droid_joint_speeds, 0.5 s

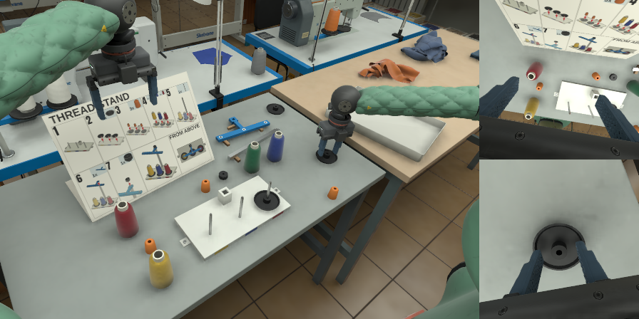R joints 113 76 -124 114 -90 77 -124, 647 -507 30, 0 0 -100, -34 -94 0, 48. L joints 109 35 -91 94 -74 98 -120, 795 111 329, 0 0 -100, 0 -100 0, 110. Torso joints 543. Base. Camera 164 304 745, 57 -48 -67, -59 -80 8

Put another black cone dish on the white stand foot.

[-0.14, 0.01, 0.13, 0.00, -0.03, 0.01, 0.00, 0.57, 0.00, 0.00, 0.00, 0.00, 0.00, 0.00, 0.00, 0.00, 0.001, 0.000, 0.000, 0.000]
